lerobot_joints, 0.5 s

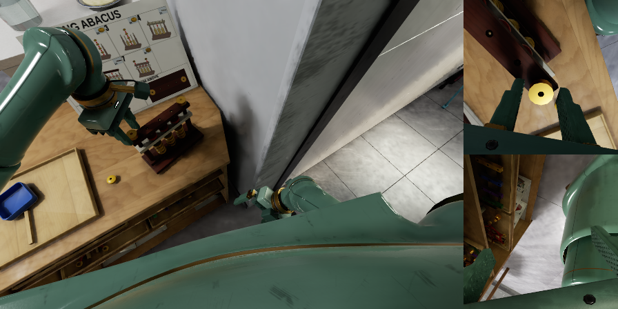R joints -15 29 -27 116 60 -70 85, 238 -107 677, 9 56 -82, -63 -61 -48, 110. L joints 60 31 -52 108 122 -147 -173, 459 160 917, -1 -1 -100, -93 38 0, 38. Torso joints 308. Camera 139 -16 1323, 44 -11 -89, -25 -97 0
{"right_j1.pos": -14.8, "right_j2.pos": 28.6, "right_j3.pos": -27.1, "right_j4.pos": 115.5, "right_j5.pos": 60.2, "right_j6.pos": -69.6, "right_j7.pos": 84.9, "right_grip.pos": 100, "left_j1.pos": 59.8, "left_j2.pos": 31.3, "left_j3.pos": -51.7, "left_j4.pos": 108.0, "left_j5.pos": 122.0, "left_j6.pos": -147.1, "left_j7.pos": -172.8, "left_grip.pos": 35, "t1.pos": 307.6}

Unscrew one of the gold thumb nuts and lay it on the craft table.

{"right_j1.pos": -14.8, "right_j2.pos": 28.6, "right_j3.pos": -27.1, "right_j4.pos": 115.5, "right_j5.pos": 60.3, "right_j6.pos": -69.6, "right_j7.pos": 84.9, "right_grip.pos": 100, "left_j1.pos": 60.1, "left_j2.pos": 31.1, "left_j3.pos": -52.3, "left_j4.pos": 107.8, "left_j5.pos": 121.9, "left_j6.pos": -147.5, "left_j7.pos": -172.2, "left_grip.pos": 0, "t1.pos": 307.7}
